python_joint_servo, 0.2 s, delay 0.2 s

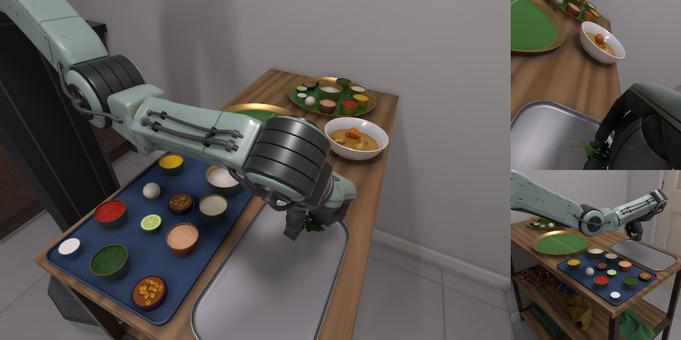R joints -2 53 50 37 -96 -77, 760 143 57, 0 0 -100, 9 100 0, 13, tips 22 32 129, 23 76 130, 8 52 85, -13 49 75. Torso joints 612. Base. Camera 874 -172 456, -46 60 -65, 77 63 4
arm.servo_j([-0.028, 0.919, 0.867, 0.643, -1.670, -1.346])
arm.gripper.move(0.013)
arm.move_thumb(0.022, 0.032, 0.129)
arm.move_index(0.023, 0.076, 0.130)
arm.move_middle(0.008, 0.052, 0.085)
arm.move_ring(-0.013, 0.049, 0.075)
torso.move(0.612)
base.move(0.000, 0.000, 0.000)

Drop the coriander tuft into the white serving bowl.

arm.servo_j([-0.170, 0.867, 1.029, 0.604, -1.625, -1.088])
arm.gripper.move(0.012)
arm.move_thumb(0.022, 0.032, 0.128)
arm.move_index(0.023, 0.075, 0.131)
arm.move_middle(0.008, 0.052, 0.086)
arm.move_ring(-0.013, 0.049, 0.076)
